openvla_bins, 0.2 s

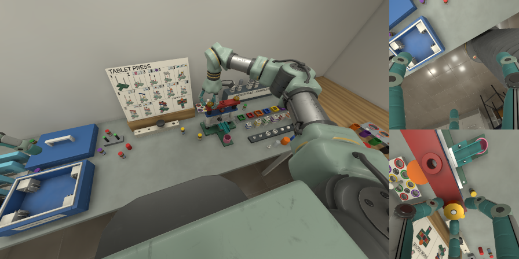R 84 -139 697, 0 63 78, -56 65 -52, 41, tips 0 -29 147, 25 14 146, -24 15 146. L -408 61 248, 0 63 78, 95 -24 20, 142, tips 0 82 147, 71 -41 147, -71 -41 147. Base. Camera 683, 0 -63 -78

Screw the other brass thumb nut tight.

128 128 128 128 75 61 74 128 128 128 128 128 128 128 128 128 128 128 128 128 128 128 255 128 128 128 128 128 128 128 128 128 128 128 128
